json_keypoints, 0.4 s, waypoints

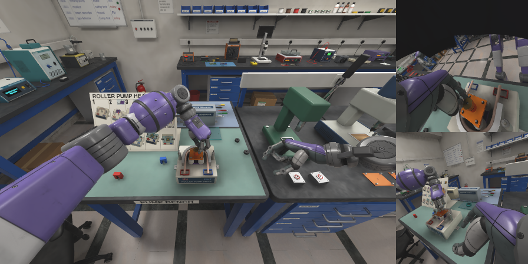R 386 -238 184, -19 68 -70, 96 27 0, 26, tips 15 18 124, 15 75 125, 6 44 74, -10 40 66. L 501 -5 132, 0 -3 -100, 63 78 -2, 0, tips 10 -50 118, 25 -56 126, 4 -55 126, -10 -43 55. Base. Head 0 41. Camera 134 -2 546, 75 0 -66, 0 -100 0
{"right": {"points": [408.8, -320.0, 269.0, 364.1, -244.0, 184.4, 408.3, -231.8, 184.5], "thumb": [15.2, 18.3, 124.3], "index": [14.7, 74.8, 124.9], "middle": [6.1, 43.6, 73.6], "ring": [-9.7, 40.1, 65.9]}, "left": {"points": [500.9, -1.6, 252.1, 507.2, 2.8, 131.9, 494.6, -12.7, 132.3], "thumb": [9.9, -49.9, 118.1], "index": [24.7, -56.1, 126.2], "middle": [3.8, -55.4, 125.6], "ring": [-10.2, -43.2, 55.4]}, "base": [0.0, 0.0, 0.000], "head": [0.001, 0.722]}

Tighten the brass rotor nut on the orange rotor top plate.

{"right": {"points": [409.0, -318.6, 269.3, 364.3, -242.8, 184.6, 408.6, -230.5, 184.6], "thumb": [15.1, 18.2, 124.3], "index": [14.6, 74.5, 124.9], "middle": [5.9, 43.8, 73.7], "ring": [-9.7, 40.1, 65.5]}, "left": {"points": [503.3, 4.0, 250.7, 515.6, 16.9, 130.5, 491.5, -13.0, 131.0], "thumb": [15.5, -25.6, 123.2], "index": [24.5, -67.9, 125.3], "middle": [5.6, -68.7, 125.3], "ring": [-10.2, -41.1, 62.5]}, "base": [-0.1, 0.0, 0.000]}
